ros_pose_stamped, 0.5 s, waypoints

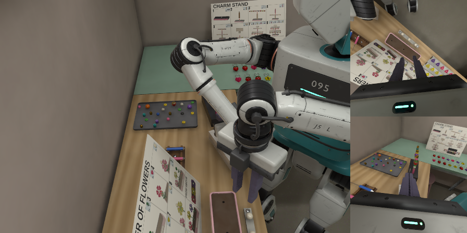R 215 -294 140, -46 -77 -43, -86 51 0, 1. L 520 20 298, 0 0 -100, 0 100 0, 30. Base. Camera 859 210 864, -48 -58 -66, -71 70 -9
right_pose: {position: {x: 0.2151, y: -0.2943, z: 0.1397}, orientation: {x: 0.416, y: -0.736, z: 0.263, w: 0.464}}
right_gripper: {position: 0.0014}
left_pose: {position: {x: 0.5197, y: 0.0201, z: 0.2982}, orientation: {x: -0.001, y: 1.000, z: 0.001, w: 0.000}}
left_gripper: {position: 0.0303}
base: {forward: 0.0000, left: 0.0000, turn_left: 0.000}

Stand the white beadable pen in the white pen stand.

right_pose: {position: {x: 0.2152, y: -0.2944, z: 0.1158}, orientation: {x: 0.417, y: -0.737, z: 0.263, w: 0.463}}
right_gripper: {position: 0.0001}
left_pose: {position: {x: 0.5196, y: 0.0204, z: 0.2982}, orientation: {x: -0.001, y: 1.000, z: 0.001, w: 0.000}}
base: {forward: -0.0001, left: 0.0000, turn_left: 0.000}
